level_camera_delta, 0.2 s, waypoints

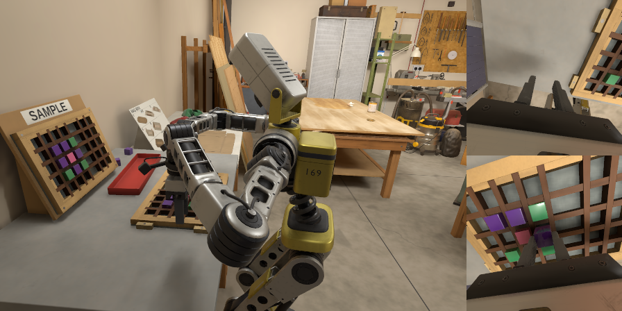R -153 470 954, 0 100 1, 8 -1 100, 31. L -118 405 645, 0 100 0, 6 0 100, 35. Base. Camera 536, 1 35 94, 100 -3 0

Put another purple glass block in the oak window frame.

R499504500500500500469 L500500500 B500500500
